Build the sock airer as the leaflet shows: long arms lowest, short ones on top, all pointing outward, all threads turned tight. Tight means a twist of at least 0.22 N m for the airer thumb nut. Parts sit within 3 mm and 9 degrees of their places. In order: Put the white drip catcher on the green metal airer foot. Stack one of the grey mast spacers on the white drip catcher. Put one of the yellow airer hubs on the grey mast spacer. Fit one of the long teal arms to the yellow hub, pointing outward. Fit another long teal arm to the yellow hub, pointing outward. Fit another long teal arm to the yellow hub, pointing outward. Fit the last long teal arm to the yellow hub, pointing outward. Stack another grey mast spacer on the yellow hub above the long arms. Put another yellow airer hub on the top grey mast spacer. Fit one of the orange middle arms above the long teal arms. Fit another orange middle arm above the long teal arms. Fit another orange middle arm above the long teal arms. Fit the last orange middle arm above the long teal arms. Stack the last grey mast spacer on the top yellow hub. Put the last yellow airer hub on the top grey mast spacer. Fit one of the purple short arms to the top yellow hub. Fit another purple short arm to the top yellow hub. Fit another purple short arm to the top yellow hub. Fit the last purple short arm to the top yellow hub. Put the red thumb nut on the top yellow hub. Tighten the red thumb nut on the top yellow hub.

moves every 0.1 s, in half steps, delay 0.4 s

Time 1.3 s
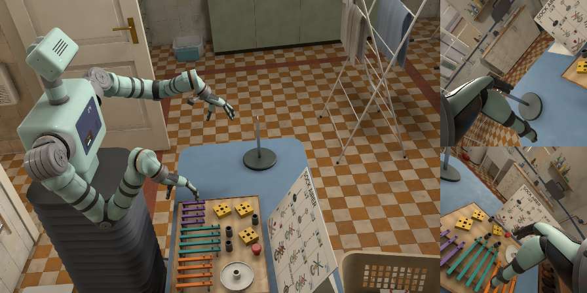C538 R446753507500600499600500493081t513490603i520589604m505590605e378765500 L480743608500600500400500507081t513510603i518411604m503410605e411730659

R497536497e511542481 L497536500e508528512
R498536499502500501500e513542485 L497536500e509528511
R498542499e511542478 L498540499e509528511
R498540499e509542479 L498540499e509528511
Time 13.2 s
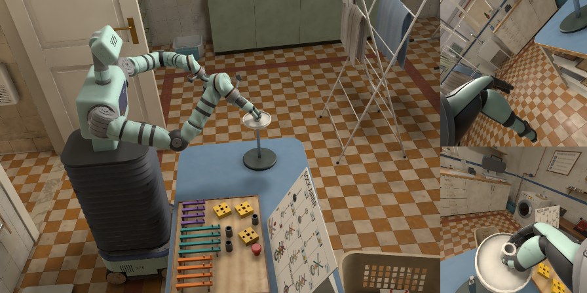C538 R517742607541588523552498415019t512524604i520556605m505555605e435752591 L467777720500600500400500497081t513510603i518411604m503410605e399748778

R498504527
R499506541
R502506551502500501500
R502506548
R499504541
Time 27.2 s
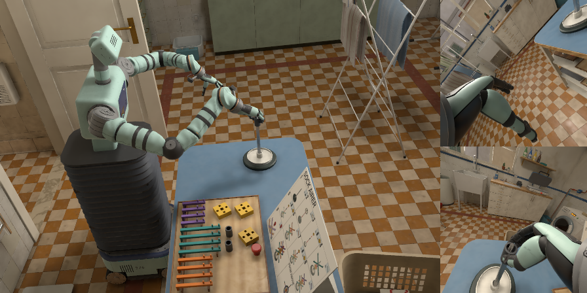C538 R518761623525588539588496452018t513525604i520555605m505555604e431750572 L467777720500600500400500497081t513510603i518411604m503410605e399748778

R497580497
R497568497
R496548499
R497530500
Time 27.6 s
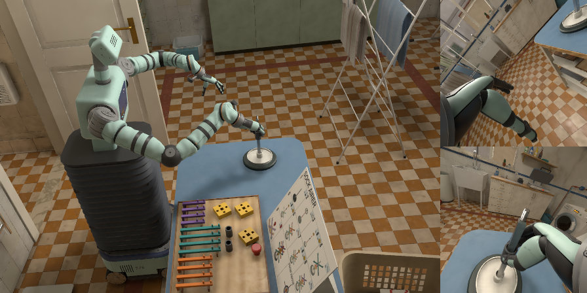C538 R518780623525588539588496452018t513525604i520555605m505555604e427760573 L467777720500600500400500497081t513510603i518411604m503410605e399748778

R498514499
hold
hold
R497496497t500517494i499490497m500492497
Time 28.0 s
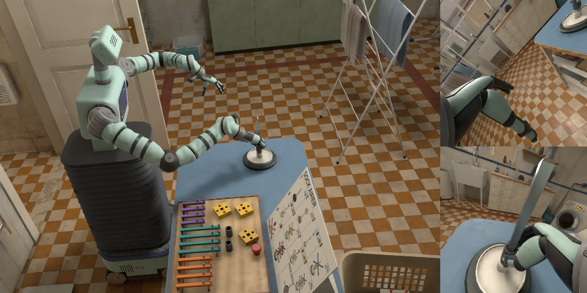C538 R518794623525588540588496452018t513525604i520555605m505555604e425765574 L467777720500600500400500497081t513510603i518411604m503410605e399748778

Rt500506498i500497499m500497499
Rt500499500i500501500m500501500
Rt500499500
Rt500499500i499502500m500502500
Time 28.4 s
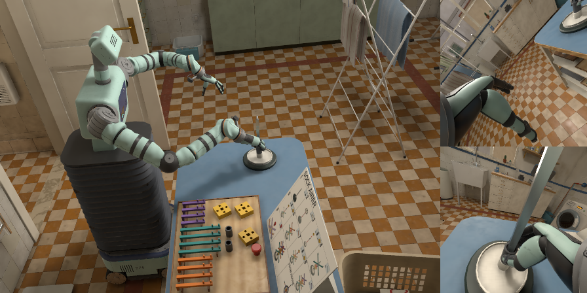C538 R518795623525588539588496452018t513525604i520555605m505555604e425765574 L467777720500600500400500497081t513510603i518411604m503410605e399748778

R496494499t500498500i500502500m500502500
R494486495t500493500i500506500m500506500
R492478491t500491500i500508500m500508500
R490468487t500493500i500506500m500506500e503486484
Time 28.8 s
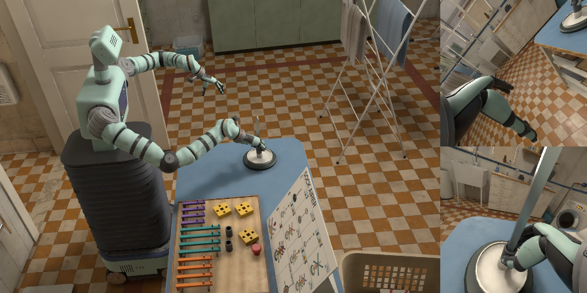C538 R518795623525588539588496452022t513522604i520557605m505557605e425765574 L467777720500600500400500497081t513510603i518411604m503410605e399748778

R487462481t500497501i500502500m500501501
R484472466t500494501i500505500m500505501
R483488452502502501500t500490500i500510500m500510500
R478498432503508500500t500485500i500515500m501516500
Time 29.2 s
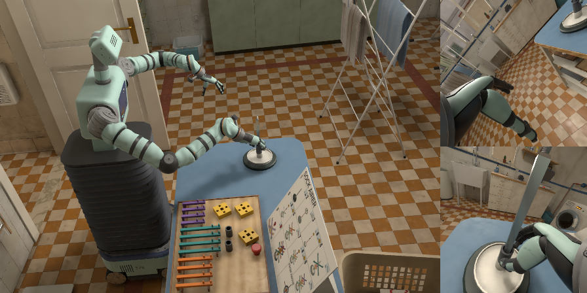C538 R517791621525588539588496452037t513515604i520564605m505564605e425763571 L467777720500600500400500497081t513510603i518411604m503410605e399748778

R471506413503514500500t500487500i500512500
R465510395503522500500
R460512383504528498500e443502434
R456512378505530497500
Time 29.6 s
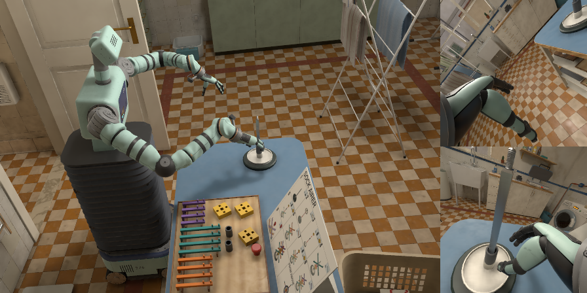C538 R513788611526588539586497450055t513506605i520574606m505573605e420763563 L467777720500600500400500497081t513510603i518411604m503410605e399749778

R455514376507532498500
R458516376507534498500
R458518379504532498500
R457518380503532497500e441492458
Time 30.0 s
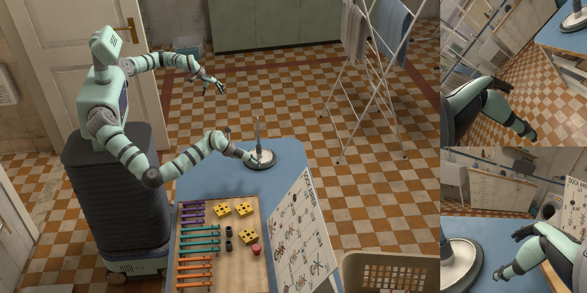C538 R505791586535586536575497434070t513498605i520580606m506581605e408764548 L467777720500600500400500497081t513510603i518411604m503410605e399748778

R457518383503530497500e445488462
R464518400503524497500e456490474
R475514424503516497500
R483510452501510498500
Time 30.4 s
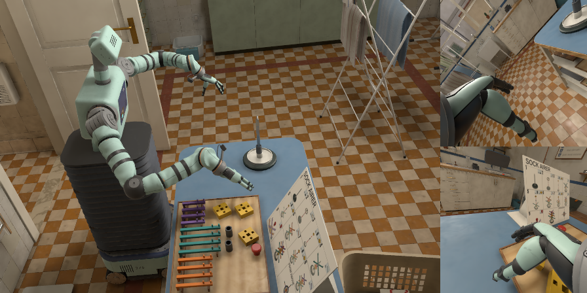C538 R496796556546584529554499416070t513498605i520580606m506581605e394763537 L467777720500600500400500497081t513510603i518411604m503410605e399749778

R489508473500506500500
R496502489
hold
R499498502
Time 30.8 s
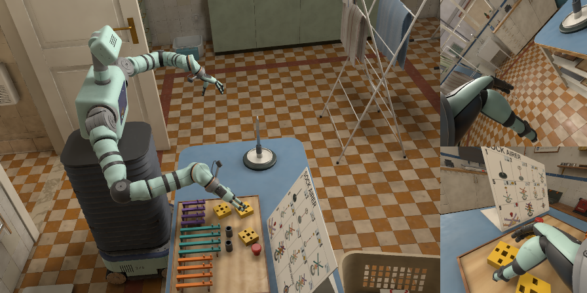C538 R491799541550582526545500411070t513498605i520580606m506581605e385761533 L467777720500600500400500497081t513510603i518411604m503410605e399748777

hold
hold
hold
R499496502
R499496504
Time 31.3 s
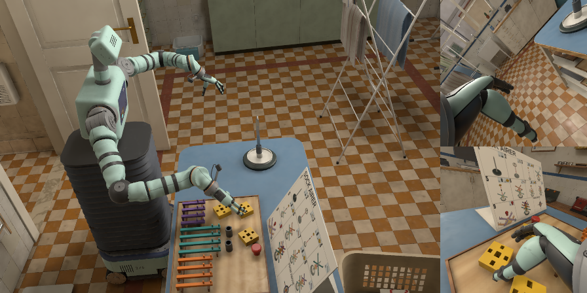C538 R491800540551582525544500410070t513498605i520580606m506581605e385762532 L467777720500600500400500497081t513510603i518411604m503410605e399749777

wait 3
R507510504
R516524508500502500500
R519528511
R517528511t500502500i500498500m500497500
